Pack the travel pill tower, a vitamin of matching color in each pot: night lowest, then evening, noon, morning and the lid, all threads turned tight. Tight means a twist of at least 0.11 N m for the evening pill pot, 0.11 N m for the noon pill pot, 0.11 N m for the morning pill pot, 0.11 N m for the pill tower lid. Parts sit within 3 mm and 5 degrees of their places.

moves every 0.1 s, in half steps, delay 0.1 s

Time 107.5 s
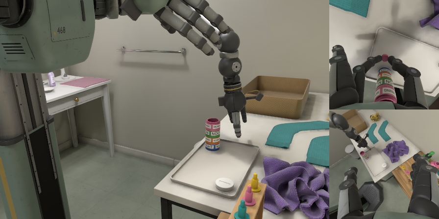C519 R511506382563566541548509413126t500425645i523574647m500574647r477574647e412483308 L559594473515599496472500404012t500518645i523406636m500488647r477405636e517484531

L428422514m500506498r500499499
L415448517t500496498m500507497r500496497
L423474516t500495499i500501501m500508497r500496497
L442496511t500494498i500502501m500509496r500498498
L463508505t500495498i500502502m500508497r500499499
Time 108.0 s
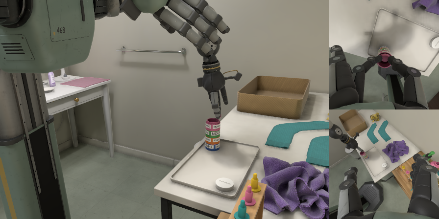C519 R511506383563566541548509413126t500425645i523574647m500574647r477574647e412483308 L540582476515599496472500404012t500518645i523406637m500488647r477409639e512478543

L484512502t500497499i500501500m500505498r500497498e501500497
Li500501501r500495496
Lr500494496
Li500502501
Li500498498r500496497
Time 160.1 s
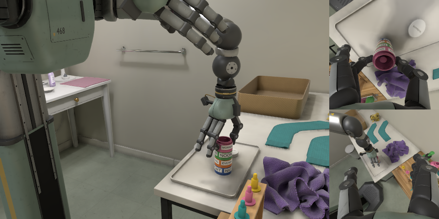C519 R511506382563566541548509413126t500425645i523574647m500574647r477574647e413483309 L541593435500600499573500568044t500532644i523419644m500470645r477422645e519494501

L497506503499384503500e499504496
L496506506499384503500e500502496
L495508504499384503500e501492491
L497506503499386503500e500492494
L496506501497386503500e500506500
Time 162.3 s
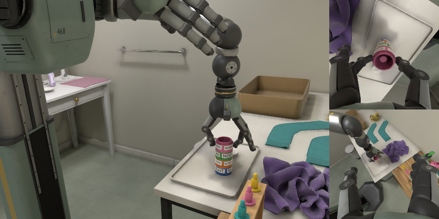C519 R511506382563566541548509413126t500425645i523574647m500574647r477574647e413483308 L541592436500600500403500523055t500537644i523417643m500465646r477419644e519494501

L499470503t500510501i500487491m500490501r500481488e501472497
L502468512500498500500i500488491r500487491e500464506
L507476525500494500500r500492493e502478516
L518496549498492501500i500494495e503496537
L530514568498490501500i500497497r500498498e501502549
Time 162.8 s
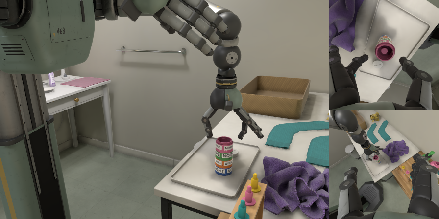C519 R511507382563566541548509413126t500425645i523574647m500574647r477574647e413484309 L543586441500600500402500519074t500546645i523399631m500455647r477401632e519489507

L538540584500488500500r500496496
L540564590500488500500r500496496
L533576577500490500500
L523574555500492500500
L512556532500494500500
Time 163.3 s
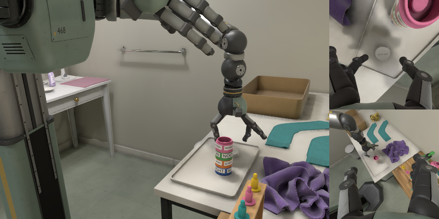C519 R511506383563566541548509413126t500425645i523574647m500574647r477574647e412483308 L552603461500600500400500509075t500547645i523398629m500455647r477402633e518497518

L504536516
L500514504499498498500r500496496
hold
hold
hold
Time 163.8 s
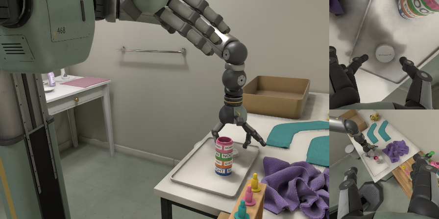C519 R511506382563566541548509413126t500425645i523574647m500574647r477574647e412483308 L553608463500600500400500507075t500547645i523398629m500455647r477402633e518500518

Lr500496496
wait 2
L496508501t500497500m500503500r500495496
L496516500t500495500m500505500
L496522500
L496520501t500495500m500505500r500497497
L497514503t500495500m500505500
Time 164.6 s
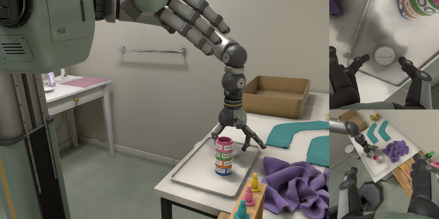C519 R511507382563566541548509413126t500425645i523574647m500574647r477574647e412483308 L553612462500600500400500507067t500543645i523398629m500459647r477399631e517503517

L499508503t500495500m500505500
Lt500495500m500505500
Lt500495500m500505500
Lt500495500m500505500
Lt500495500m500505500
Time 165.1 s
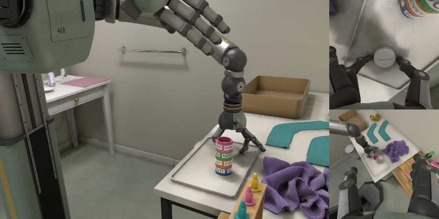C519 R511506382563566541548509413126t500425645i523574647m500574647r477574647e412483308 L553613463500600500400500507055t500537645i523398629m500465647r477401632e517503517

Lt500495500m500505500
Lt500495500m500506500
Lt500499500m500502500
L498498501t500490498i500502502m500516496r500498498
L498486501t500481495i500504503m500530490r500501501
L498464501t500473491i500506505m500539483r500504503
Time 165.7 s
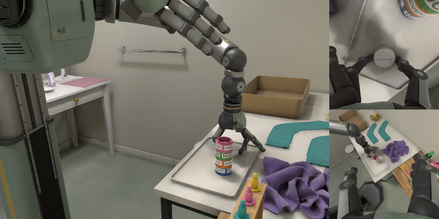C519 R511507382562566541548509413126t500425645i523574647m500574647r477574647e412483308 L553612462500600500400500508046t500534645i523399630m500470647r477402633e517503517

L498436501i500506505m500537484r500506505
L494414496t500472491i500506505m500538484r500507505
L486404480500502500500t500473491i500507505r500507505
L477406457500504500500i500507504
L468418433500504500500i500507504r500505503e507454457
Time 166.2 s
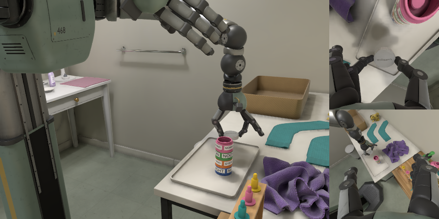C519 R511506383563566541548509413126t500425645i523574647m500574647r477574647e412483308 L550590457501600499400501509045t500533644i523409638m500470646r477410639e519492519

Re505500502 L460440417501504502500i500507504e506450431
L458468417501504502500e504466426
Re504504499 L462492429500504500500i500506503r500504502
L475506450500504500500i500505503r500504502
L486510473
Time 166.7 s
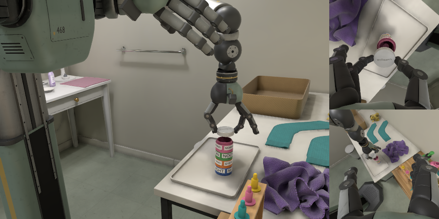C519 R511507382562566541548509413126t500425645i523574647m500574647r477574647e412483308 L541583438500600500401500512045t500532644i523417642m500470646r477416642e519487504

L494504489i500504502r500504502
L496502500i500504502
hold
Lr500502501
hold
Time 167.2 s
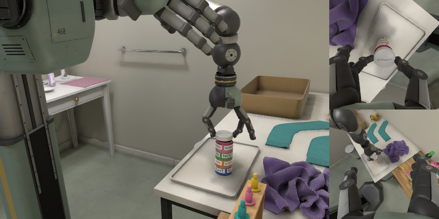C519 R511506382563566541548509413126t500425645i523574647m500574647r477574647e412483308 L540584436500600500401500513045t500532644i523422645m500470646r477419644e519487502

hold
hold
L499502503
L501506504
L501508504
L499508503
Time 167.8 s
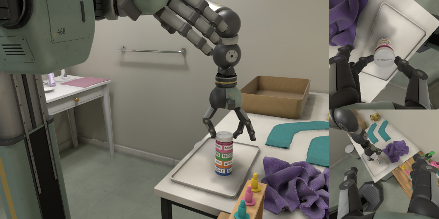C519 R511507382563566541548509413126t500425645i523574647m500574647r477574647e412483308 L541585436500600500401500513045t500532644i523422645m500470646r477420645e519488502

L496508501
L497508503500506500500
L499510503500528500500e500494489
L498512501500554500500e499486485
L496512501500584500500
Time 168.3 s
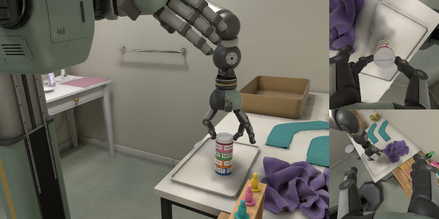C519 R511506382563566541548509413126t500425645i523574647m500574647r477574647e412483308 L541586436500600500406500533045t500532644i523422645m500470646r477420645e519486501

L496512501501606497500
L496512501501616497500
L496512500502618499500e497476480
L494512500500620500500e495472481
L494512500500618500500e495474481
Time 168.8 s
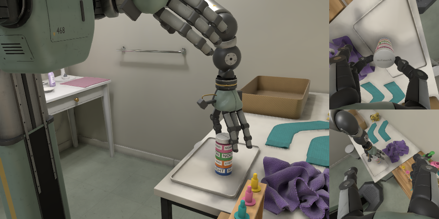C519 R511507382563566541548509413126t500425645i523574647m500574647r477574647e413483309 L541586436501600500481500598045t500532644i523422645m500470646r477420645e518479497

L494512500500618500500e494476479
L492514501500620500500e493476477
L492512501499618498500e492478473
L491514504501618497500e490474474
L491514504502616499500e494488483
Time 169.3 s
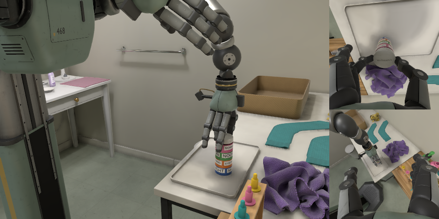C519 R511507382563566541548509413126t500425645i523574647m500574647r477574647e413483308 L541587435501600500579499562045t500532644i523422645m500470646r477420645e516469492

L491512504500614500500e500506494
L493512505500612500500e500506496
L493514505502612499500e500508496
L493514505502612499500e501512491
L493512505502614499500e501508497
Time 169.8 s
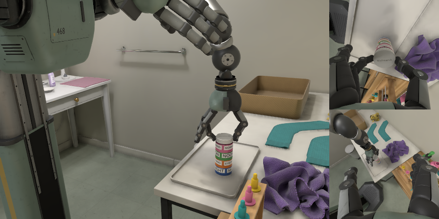C519 R511506382563566541548509413126t500425645i523574647m500574647r477574647e413483308 L541587435501600500593499463045t500532644i523422645m500470646r477420645e516468491

L493512505500612500500e500508496
L493514505499614498500e501510497
L493512505501614497500e500508496
L495512504501612497500e500506496
L495512504500612500500e501508497
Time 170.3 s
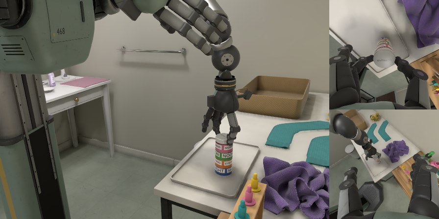C519 R511506382563566541548509413126t500425645i523574647m500574647r477574647e413483309 L541587436501600500514500401045t500532644i523422645m500470646r477420645e515468491

L495512504500612500500e502510499
L497512503499614498500e502510499
L497512503499614498500e500506496
L495512504500604500500e499504492
L494512502500588500500e502512493
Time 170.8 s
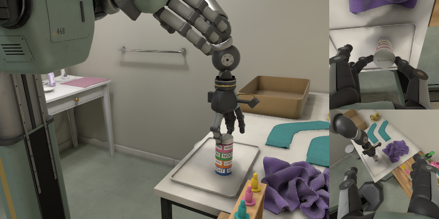C519 R511506382563566541548509413126t500425645i523574647m500574647r477574647e413483308 L541587436501600500423500436045t500532644i523422645m500470646r477420645e515467491

L496512501500562500500
L495512504500532500500
hold
L494512502
hold
L495510504t500484496m500525493r500501500
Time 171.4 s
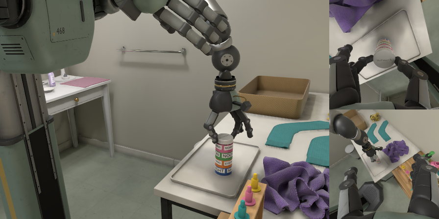C519 R511506382563566541548509413126t500425645i523574647m500574647r477574647e413483308 L541587436501600500408501460045t500532644i523422645m500470646r477421645e515467490

L497504503t500497500m500505500r500501500
L497498503t500501500m500500501r500499500
Lr500499500
L497500503t500501500m500500499
L497498503t500501500
L497498503500490500500t500504500m500497499
